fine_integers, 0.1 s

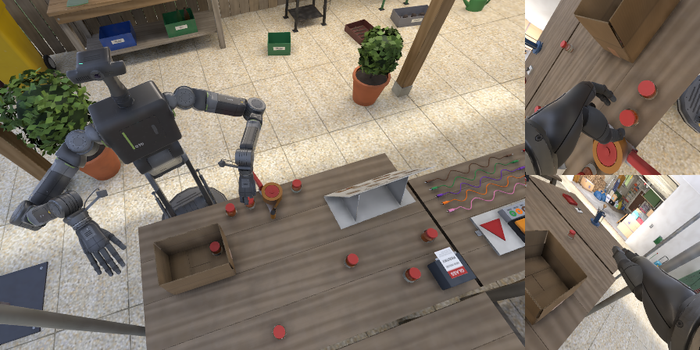R 468 -269 364, 24 4 -97, 96 13 24, 30, tips 55 104 74, 27 145 96, 5 153 102, -17 142 101, -40 124 85. L 414 266 150, -20 13 -97, -80 55 24, 57, tips 15 -11 124, 24 -83 125, 6 -83 125, -10 -40 66, -22 -39 60. Base. Camera 1010 50 1281, -48 25 -84, 54 84 -5
46840,-26888,36437,19510,22397,2781,3030,5544,10362,7392,2713,14480,9562,487,15304,10214,-1731,14188,10141,-3996,12354,8474,41434,26620,14959,14111,-26632,-3217,5732,1468,-1054,12430,2409,-8275,12526,600,-8297,12517,-1005,-4023,6598,-2180,-3861,5963,0,0,0

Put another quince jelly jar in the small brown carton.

46860,-26908,36429,19509,22393,2780,3045,5486,10406,7406,2707,14511,9578,480,15306,10210,-1803,14504,9724,-4013,12471,8377,41070,27370,14535,14255,-26511,-3228,5769,1475,-1028,12430,2338,-8255,12524,594,-8228,12520,-1009,-4065,6570,-2157,-3863,5968,6,0,1
